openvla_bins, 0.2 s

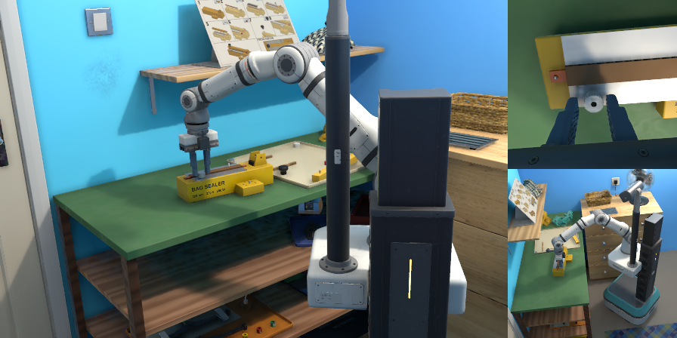R -162 6 1776, 5 95 30, 87 -19 46, 31. Base. Camera 624, -5 -95 -30

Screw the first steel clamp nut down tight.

128 128 130 129 154 136 0 128 128 128
